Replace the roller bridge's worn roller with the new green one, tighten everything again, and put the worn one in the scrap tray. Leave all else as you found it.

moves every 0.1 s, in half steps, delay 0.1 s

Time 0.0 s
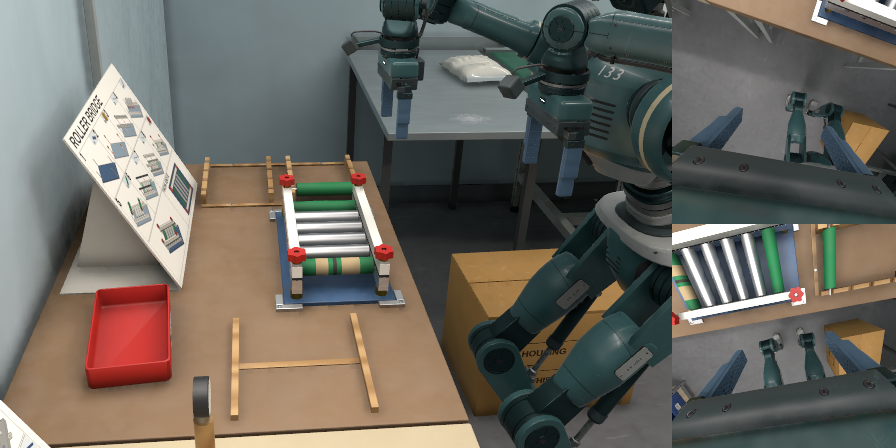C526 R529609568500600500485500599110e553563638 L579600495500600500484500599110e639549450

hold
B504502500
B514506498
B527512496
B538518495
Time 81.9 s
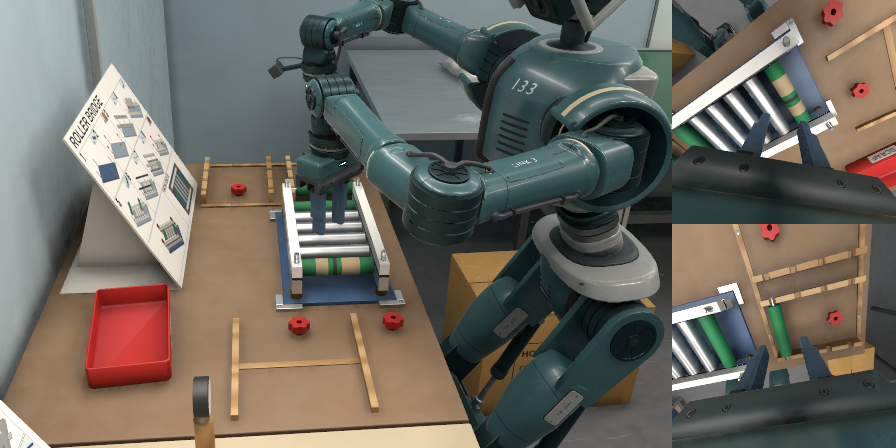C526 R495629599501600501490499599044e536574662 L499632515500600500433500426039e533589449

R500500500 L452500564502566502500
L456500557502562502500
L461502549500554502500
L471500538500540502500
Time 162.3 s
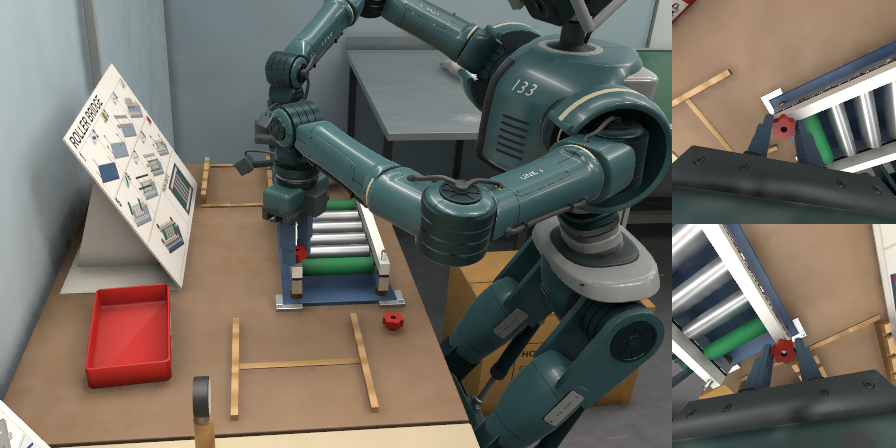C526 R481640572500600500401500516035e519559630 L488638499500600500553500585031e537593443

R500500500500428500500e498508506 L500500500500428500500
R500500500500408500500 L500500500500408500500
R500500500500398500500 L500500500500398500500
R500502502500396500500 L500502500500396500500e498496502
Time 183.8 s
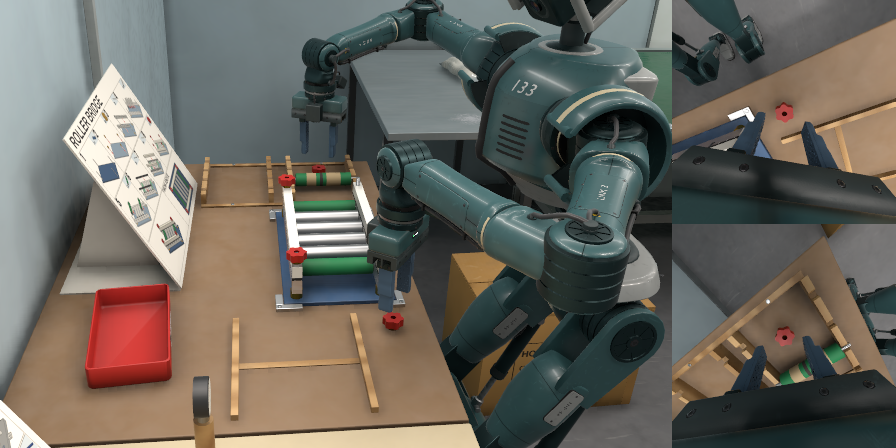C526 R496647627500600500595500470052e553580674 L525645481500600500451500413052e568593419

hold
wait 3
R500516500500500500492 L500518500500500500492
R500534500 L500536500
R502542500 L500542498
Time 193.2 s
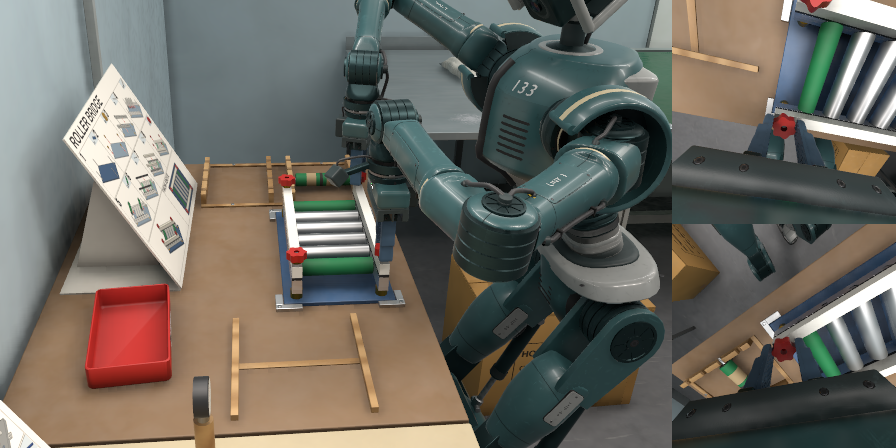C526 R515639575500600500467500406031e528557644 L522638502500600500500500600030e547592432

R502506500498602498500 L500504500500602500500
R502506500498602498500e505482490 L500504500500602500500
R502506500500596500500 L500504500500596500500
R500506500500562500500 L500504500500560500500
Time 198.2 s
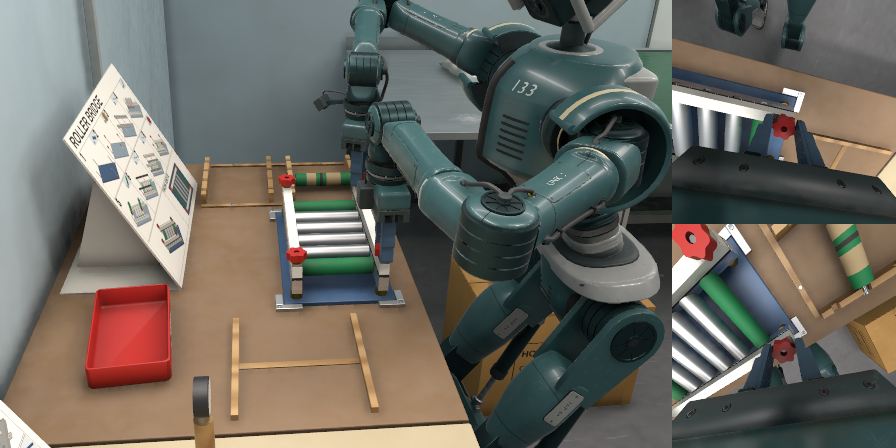C526 R516640575500600500537500593031e525568647 L522638502500600500503500400030e547592432

R498500502500604500500 L500500500502604500500
R498500502500606502500 L500500500502604500500
R498500502500604502500e502488498 L500500500500604500500
R498500502500604500500 L500500500500604500500
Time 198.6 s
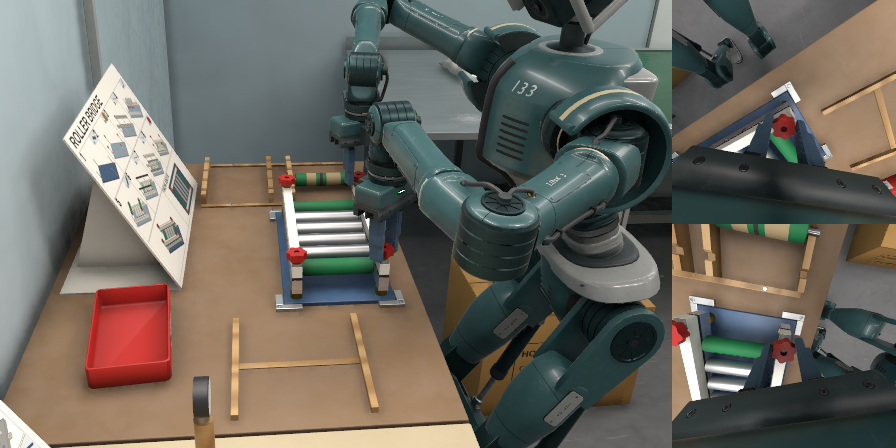C526 R515640575500600500592500539031e526566647 L522638502500600500431500428030e547592432

R498500502500604500500 L500500500502602500500
R500500502500604500500e504486496 L500500500500602500500
R500500502500604500500 L500500500500604500500
R500500502500606500500 L500500500500604500500
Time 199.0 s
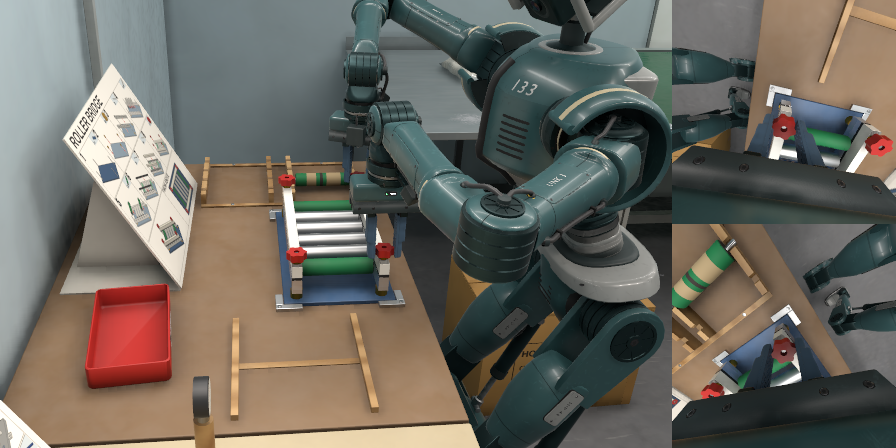C526 R515640575500600500593500463031e526563646 L522638502500600500400500498030e547592432

R500500502500606500500e504484496 L500500500500604500500e500496500
R500500502500604500500 L500500500500604500500
R500500502500604500500 L500500500500604500500
R500500502500604500500e506484494 L500500500500604500500
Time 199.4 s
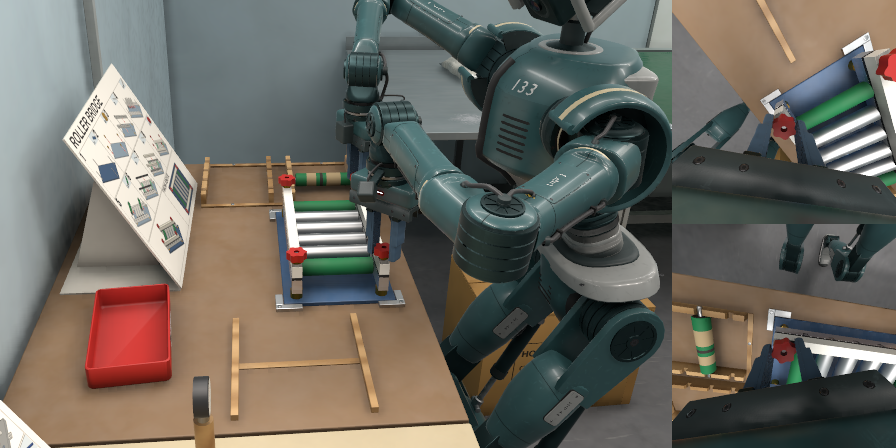C526 R515640575500600500538500408031e527560645 L522638502500600500428500570030e547592432

R500500502500604500500 L500500500500604500500
R500500502500604500500 L500500500500604500500
R500500502500604500500e504482494 L500500500500604500500e502496498
R500500500500604500500 L500500500500604500500
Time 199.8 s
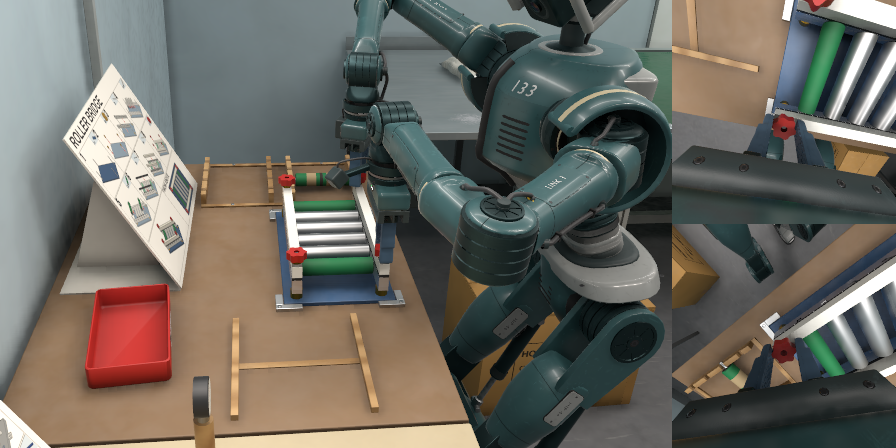C526 R515640575500600500452500412031e528556643 L522638502499600500509500600030e547593432

R500500500500604500500 L500500500500604500500
R500500500498604500500e507480491 L500500500502604498500
R500500500498596500500 L500500500502598498500
R500500500500560500500 L500500500500560500500
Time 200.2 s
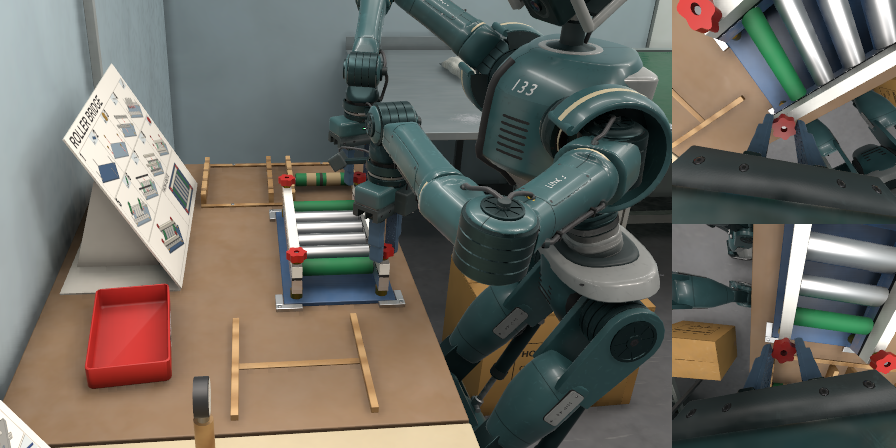C526 R515640575500600500407500462031e529553642 L522638502500600500570500571030e547593432

L500500500500520500500
R500500500500504500500
hold
hold
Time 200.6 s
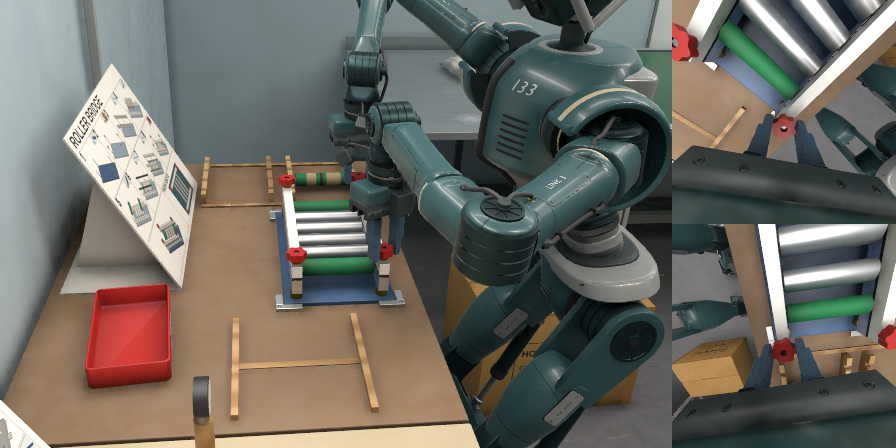C526 R515640575500600500402500480031e529552641 L522638502500600500582500558030e547593432

R500500500500476502510 L500500500500478500510
R500500500500452502508 L500500500500452500509
R500500500500426500500 L500500500500426500500
R500500500500406500500 L500500500500406500500e500494500
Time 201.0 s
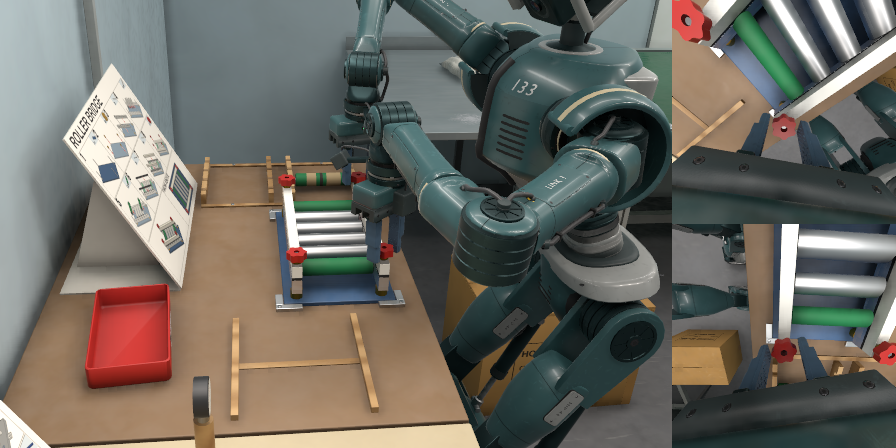C526 R515640575500600500410500456039e529553642 L522638502500600500565500576039e547593432

R500500500500398500500e496514506 L500500500500398500500
R500500500502396500500 L500500500500396500500
R500500500502398500500 L500500500500396500500
R500502500500396500500 L500502500500396498500
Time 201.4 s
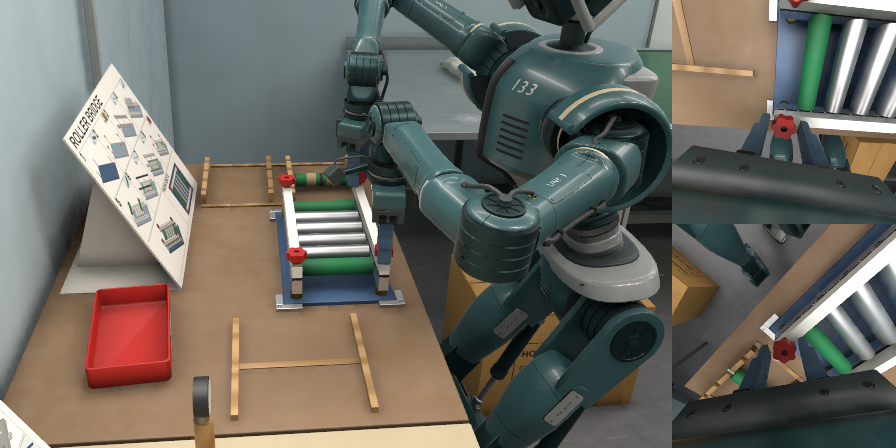C526 R515640575500600500467500406039e528556643 L522639502500600500493500600039e547592432

R500500500500396500500e498514506 L500500500500396500500
R500500500500396500500 L500500500500396500500
R500500500500398500500 L500500500500398500500
R500500500500396500500e498510504 L500500500500396500500e500494500
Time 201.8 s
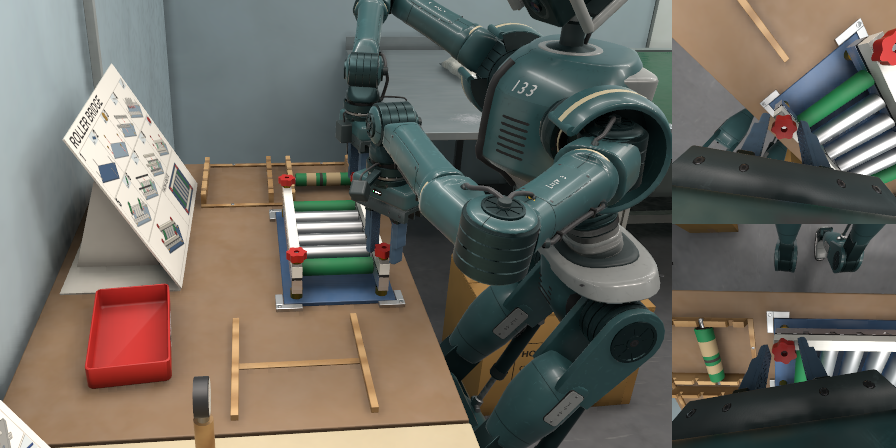C526 R515640575500600500544500410039e527560645 L522639502500600500424500565039e547593432

R500500500500396500500 L500500500500396500500
R500500500500396500500 L500500500500396500500
R500500500500396500500e498508504 L500500500500396498500
R500500500500396500500 L500500500500396498500
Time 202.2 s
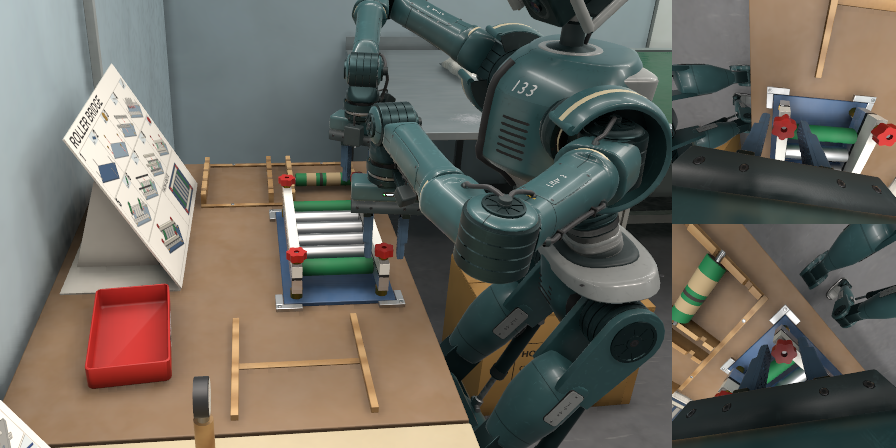C526 R515640575500600500595500468039e526563646 L522639502500600500400500492039e547592432

R500500500500396500500 L500500500498396500500
R500500500502396500500 L500500500498396500500
R500500500500398500500e498508500 L500500500500398500500
R500500500500398500500 L500500500500398500500e500492500
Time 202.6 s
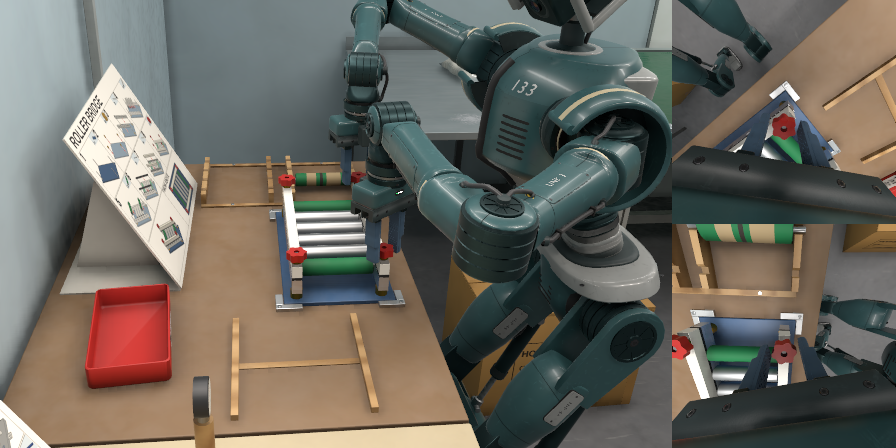C526 R515640575500600500589500545039e526565647 L522639502500600500436500423039e547592432

R500500500500396500500 L500500500500396500500
R500500500500396500500e498506502 L500498500500396500500
R500500500500396500500 L500500500498396500500
R500500500500396500500 L500502500498396500500
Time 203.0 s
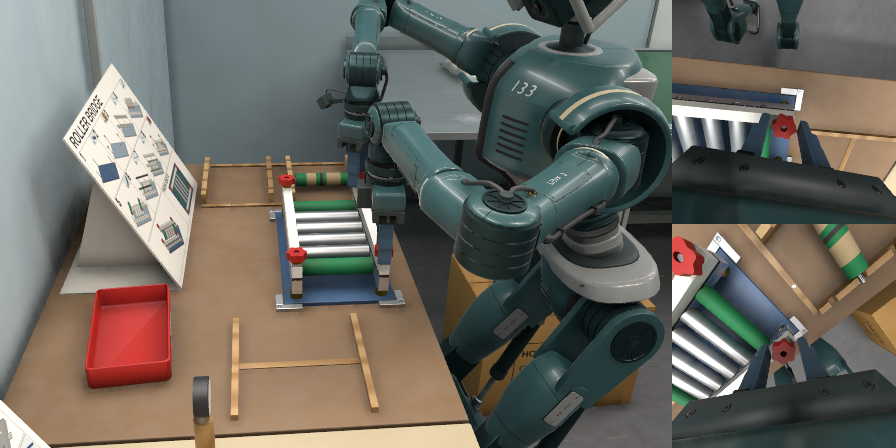C526 R515640575500600500531500595039e526567647 L522638502500600500509500400039e547591432

R500502500500398500500 L500500500500396500500
R500500500502396500500e498504502 L500498500500396500500
R500500500502396500500 L500500500500398500500
R498500500500406500489 L500500500500406500488
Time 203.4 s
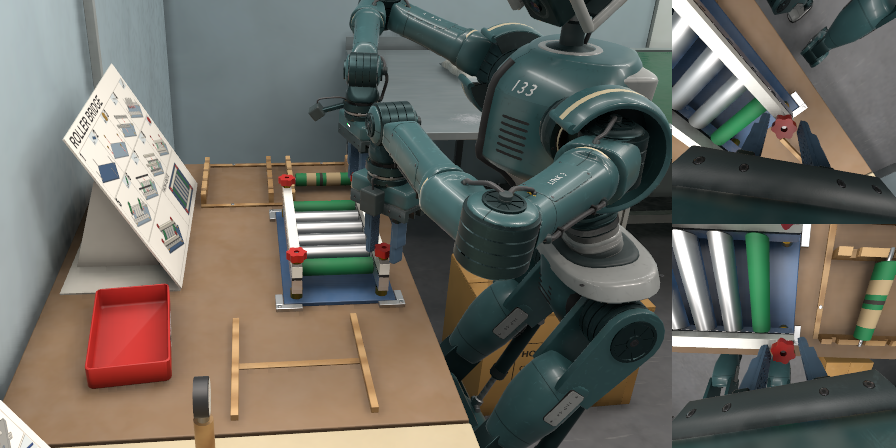C526 R515640575500600500454500589039e525569648 L522638502500600500577500437039e547591432

R500500500500464500500 L500500500500462498500
R500500500500526500500e502490500 L500500500500526498500
R500500500500570500500 L500500500500570500500
R500500500500594502500 L500500500500594500500e498496502
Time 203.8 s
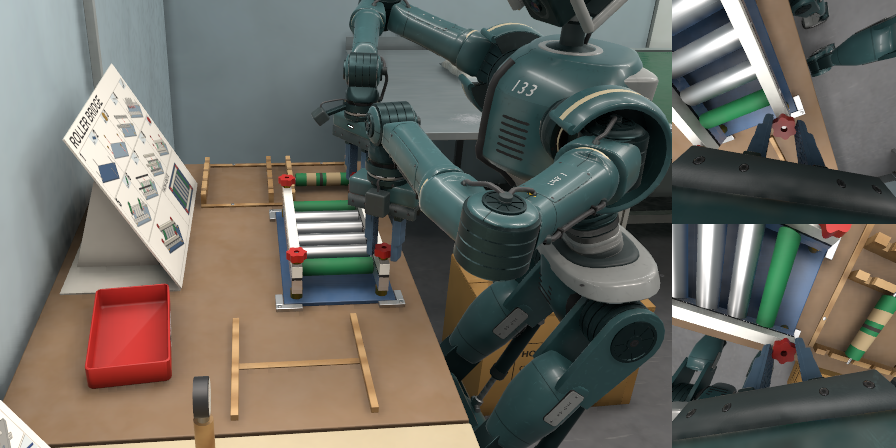C526 R515640575501600500444500583031e525570648 L522638502500600500584500446030e547592432

R500500502500602500496 L500500500500602500496
R500500502500602500500e502488500 L500500500500602500500
R498500502500604500500 L500500500500604500500
R498500502500604500500 L500500500502604500500
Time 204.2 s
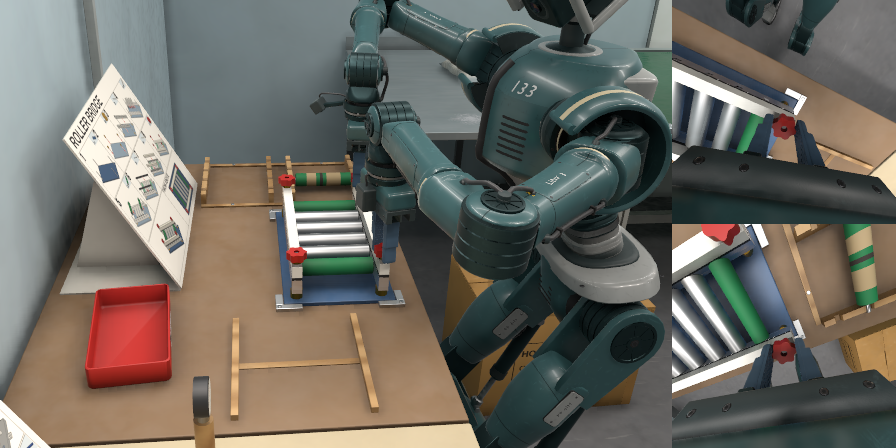C526 R515640575500600500518500598031e525568647 L522639502500600500523500403030e547591432

R498500502500604500500e502490498 L500500500502604500500
R500500502500604500500 L500500500502604500500
R500500502500604500500 L500500500502604500500
R500500502500604500500e504488498 L500500500500604500500
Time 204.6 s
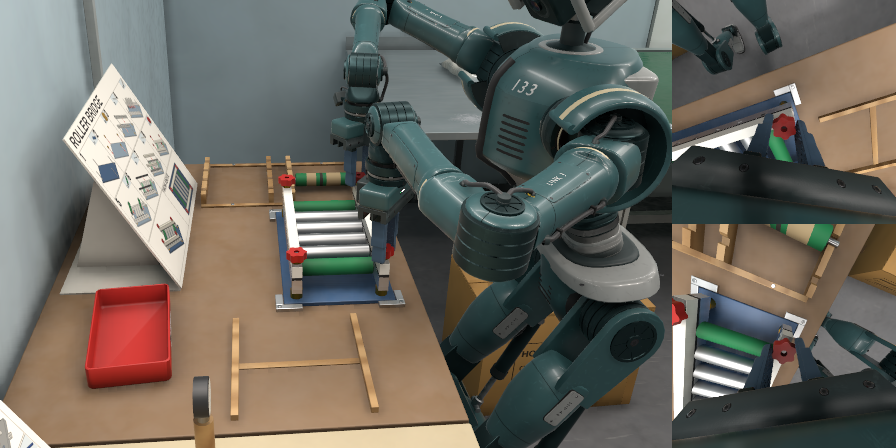C526 R515640575500600500582500557031e526566647 L522639502500600500447500415030e547592432

R500500502500606500500 L500500500500604500500
R500500502500604500500 L500500500502604500500e504496496
R500500502500602500500 L500500500502604500500
R500500502500602500500 L500500500500604500500
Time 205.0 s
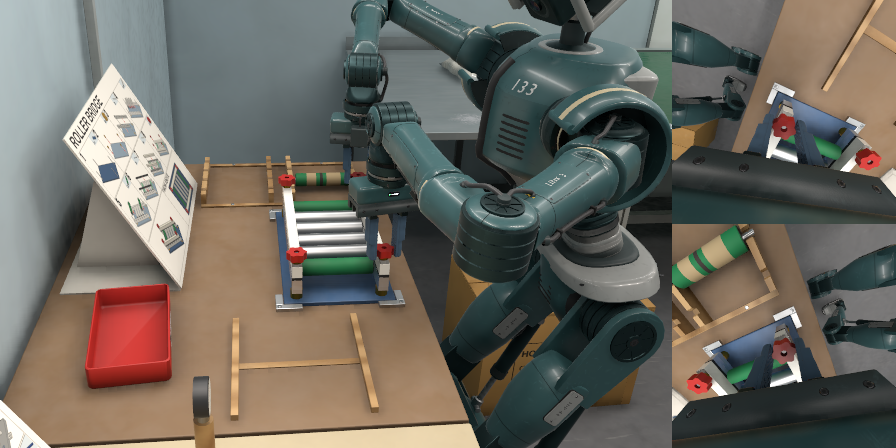C526 R515640575500600500598500481031e526564646 L522639502500600500402500478030e547592432

R500500502500604500500e506484496 L500500500500602500500
R500500502500604500500 L500500500500604500500
R500500502500604500500 L500500500500604500500
R500500502500604500500 L500500500500604500500e500496500
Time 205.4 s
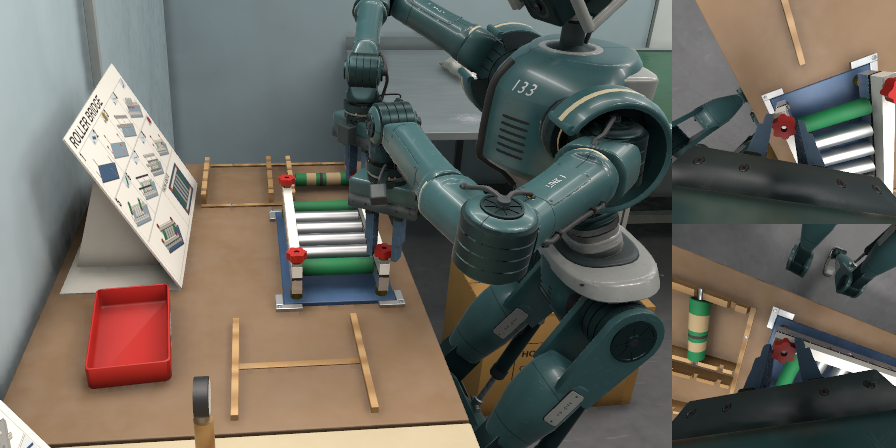C526 R515640575500600500556500417031e527561645 L522639502500600500416500554030e547593432

R500500502500604500500e503482492 L500500500500604500500
R500500502500604500500 L500500500502604500500
R500500502500604500500 L500500500502604500500
R500500502500604500500e506484494 L500500500500604500500
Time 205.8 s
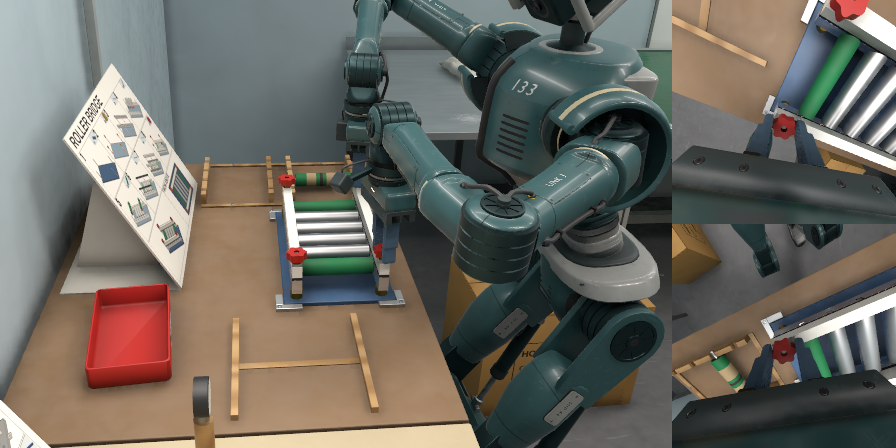C526 R515640575500600500481500402031e527558644 L522639502500600500479500598030e547592432

R500500502500604500500 L500500500500604500500
R500500500500604500500 L500500500500604500500
R500500500498604500500e505480492 L500500500502604500500
R500500500498596500500 L500500500502596500500
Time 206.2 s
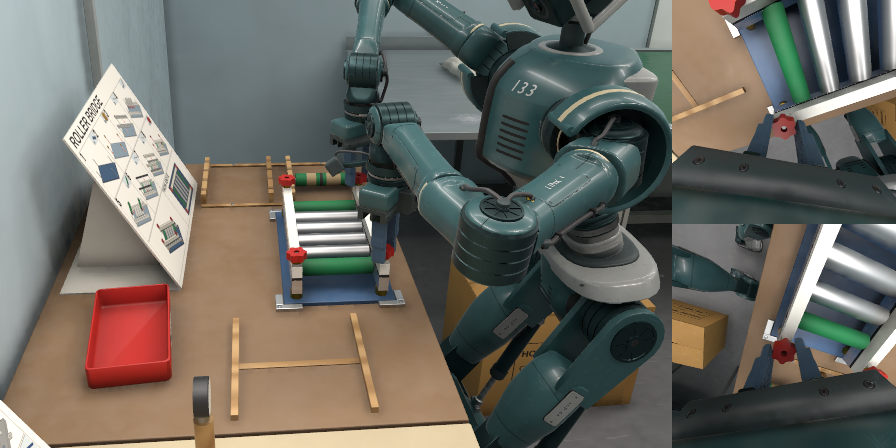C526 R515640575500600500416500445031e528555642 L522639502500600500555500583030e547593432

R500500500500560500500 L500500500500560500500
hold
hold
L500500500500500500500
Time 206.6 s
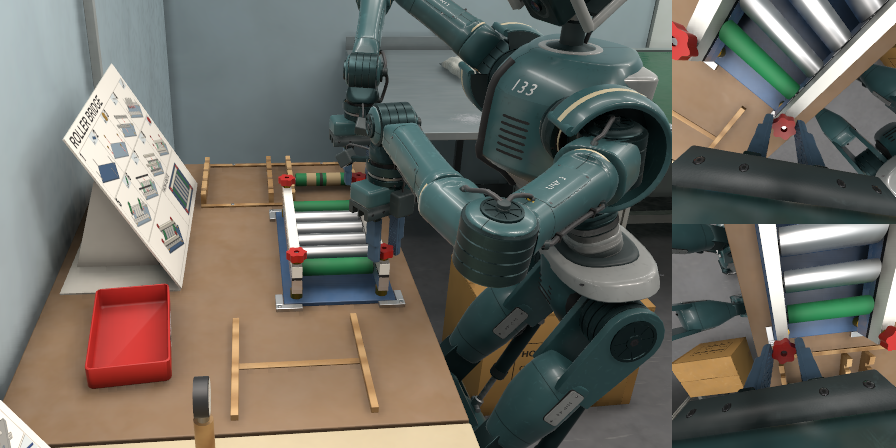C526 R515640575500600500402500479031e529552641 L522639502500600500581500558030e547594432

hold
R500500500500496500510 L500500500500496500510
R500500500500478500508 L500500500500478500509
R500500500500454500500 L500500500500454500500e500492500
R500500500500426500500 L500500500500428500500
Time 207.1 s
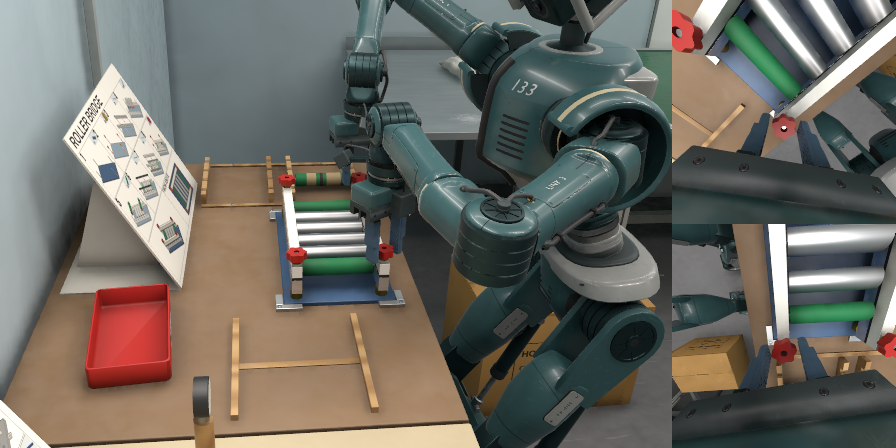C526 R515640575500600500405500468039e529553641 L522639502500600500574500568039e547594432

R500500502500406500500 L500500500500406500500
R500500500500398500500e496512506 L500500500500398500500
R500500500500396500500 L500500500500396500500
R500500500500398502500 L500500500500396500500
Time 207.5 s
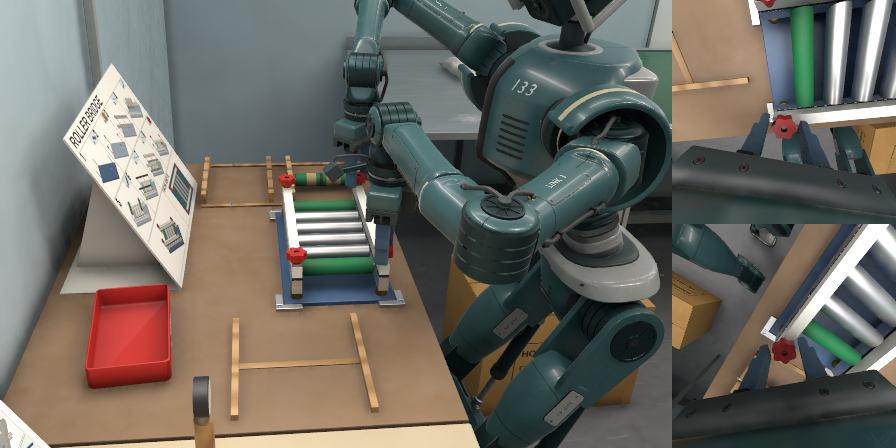C526 R515640575500600500449500414039e528556643 L522639502500600500513500599039e547593432

R500500500500396502500 L500500500500396500500
R500500500502396500500e496512502 L500500500500398500500
R500500500502396500500 L500500500500396500500e500494500
R500500500500396500500 L500500500500396498500
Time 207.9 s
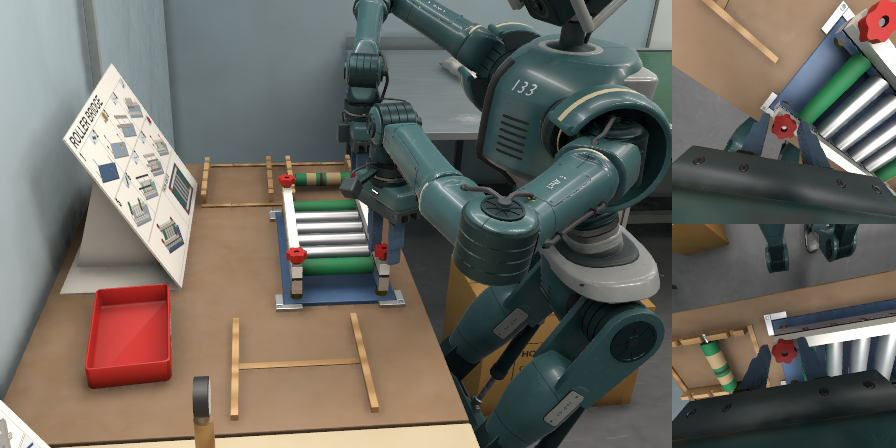C526 R515640575500600500526500403039e527559645 L522639502500600500438500579039e547593432

R500500500500396500500 L498500500500396500500
R500500500500396500500 L500502500500396500500
R500500500500398500500e500510504 L500500500500398500500
R500500500500396500500 L500500500500396500500e500494500
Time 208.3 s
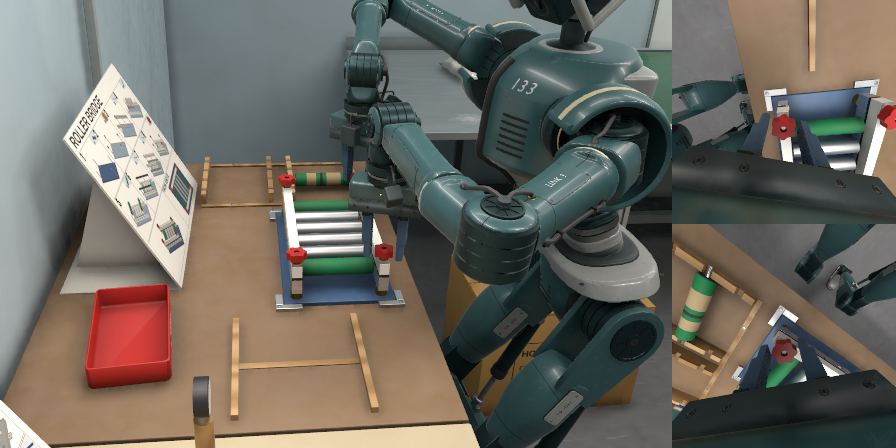C526 R515640575500600500587500450039e526563646 L522639502500600500401500512039e547593432

R500500500500396500500 L500500500500396500500
R500500500500398500500 L500500500500398500500
R500500500502396500500e498510502 L500500500500396500500
R500500500502396500500 L500500500498396500500
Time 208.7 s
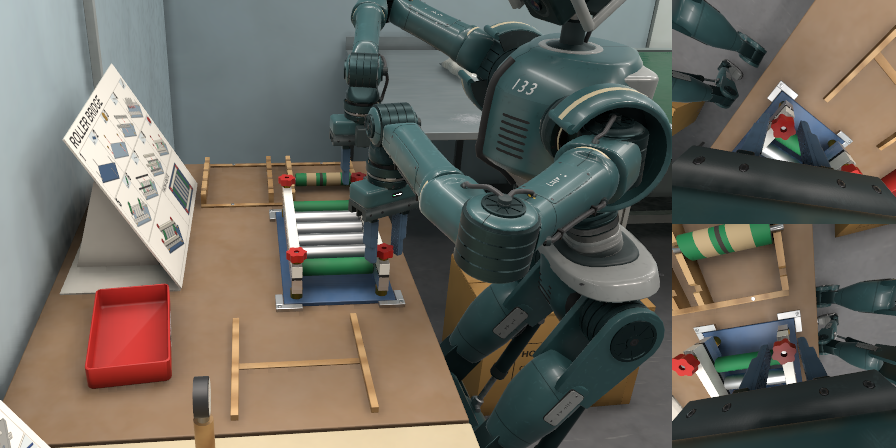C526 R515640575500600500596500526039e526565647 L522639502500600500422500438039e547592432

R500500500500396500500e500506502 L500498500498398500500e496494500
R500500500500396500500 L500498500500396500500
R500500500500396500500 L500500500500396500500
R500500500500398500500 L500502500500396500500
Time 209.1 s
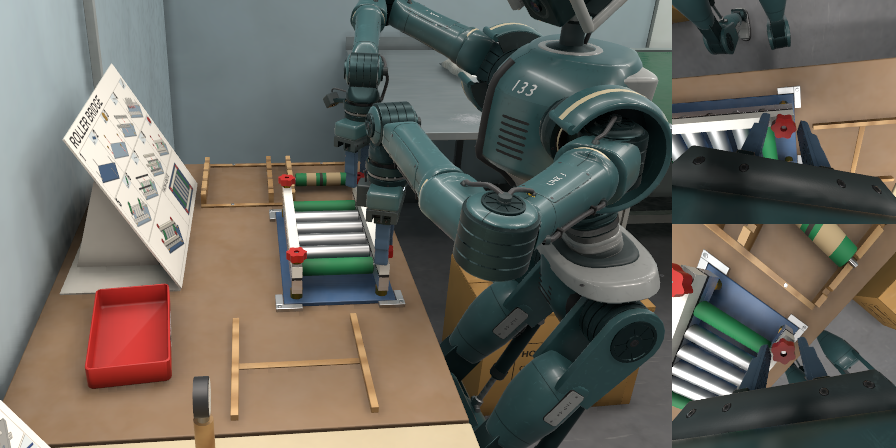C526 R515640575500600500549500587039e526567647 L522639502500600500489500401039e547592432

R500500500500396500500e498506500 L500500500500396500500
R500500500502396500500 L500500500500396500500
R500500500502396500500 L500500500500396500500
R500502500500396500500e500508502 L500500500500398500500e500494500
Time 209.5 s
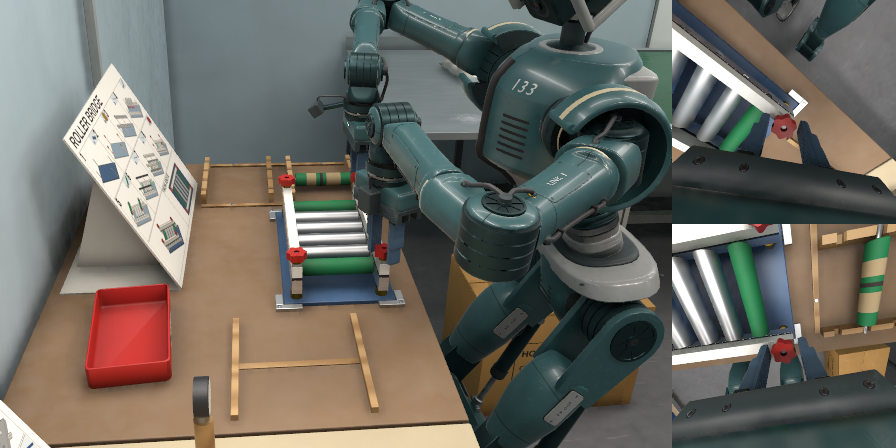C526 R515640575500600500473500596039e525569648 L522639502500600500563500423039e547592432

R500500500500406500489 L500500500500408500488
R500500500500462500500 L502500500500462498500
R498500500500526500500 L500500500500524498500
R498500500500570500500 L500500500500570500500
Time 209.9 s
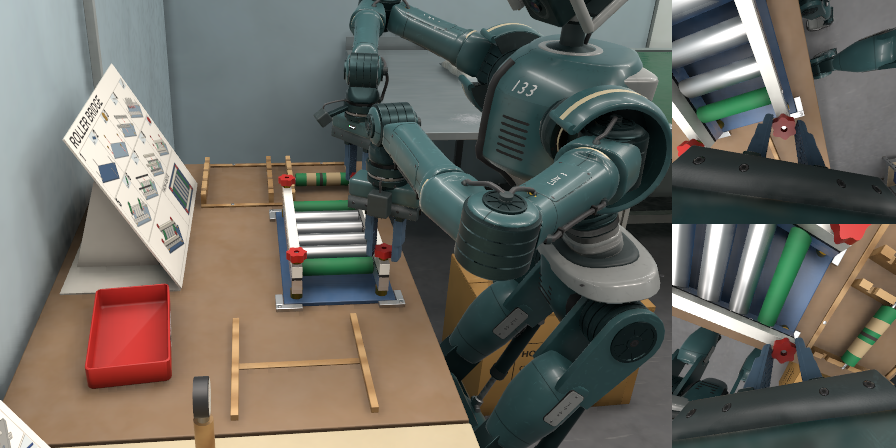C526 R516640575500600500438500578031e525570648 L522639502500600500588500452030e547591432

R498500500500594500500e502488498 L500500500500594500500
R498500500500604500496 L500500500500602500496
R498500500500606500500 L500500500500604500500e500496500
R498500502500604500500 L500500500500604500500
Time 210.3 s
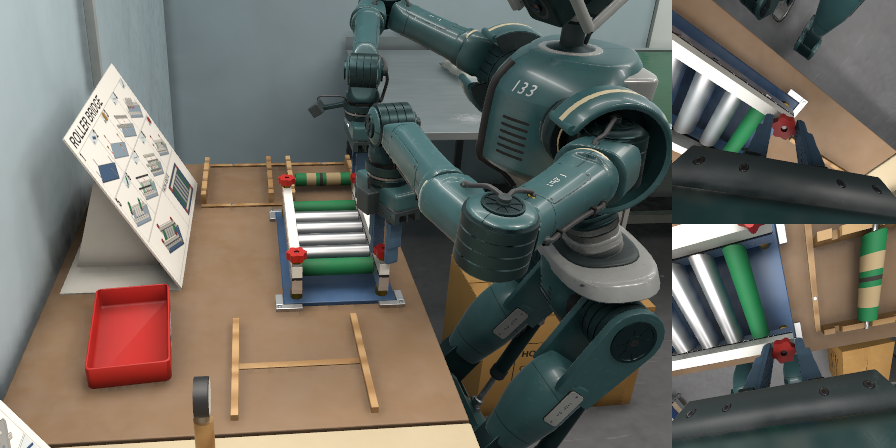C526 R516640575500600500497500600031e525569648 L522639502500600500541500409030e547592432

R498500502500604500500 L500500500500602500500
R498500502500606500500e506490502 L500500500502604500500
R498500502500606502500 L500500500502604500500
R498500502500606502500 L500500500500604500500e502498496
